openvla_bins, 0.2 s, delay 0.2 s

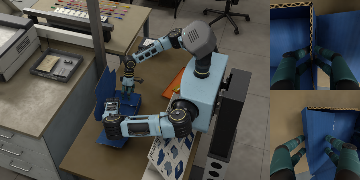R -44 35 1943, -5 88 47, -27 44 -86, 48, tips 18 -32 131, 19 32 131, -19 33 131, -19 -32 131. L -109 212 1822, 2 64 77, -31 74 -60, 0, tips 18 3 129, 19 -11 129, -19 -9 130, -19 5 127. Base. Camera 1491, -4 -69 -72

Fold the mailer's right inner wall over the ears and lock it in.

128 132 135 122 127 130 96 128 130 128 128 128 128 128 128 128 128 131 128 128 128 128 128 128 128 0 128 128 128 128 128 128 128 128 128 128 128 128 128 128 128
